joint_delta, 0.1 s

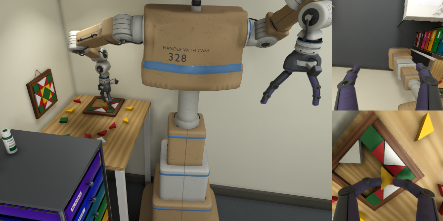R joints -51 60 -94 80 56 -13 36, -266 -463 45, 0 0 -100, 79 62 0, 21, tips 0 -20 130, 0 18 130. L joints 137 21 -123 85 -84 44 -127, 409 257 480, 0 0 -100, 0 -100 0, 126, tips 0 75 146, 0 -74 147. Torso joints 655. Base. Camera 1068 -95 840, -85 -1 -53, -2 100 3

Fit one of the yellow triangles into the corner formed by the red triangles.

R504498502496494500502485t500506497i500492496 B500500500
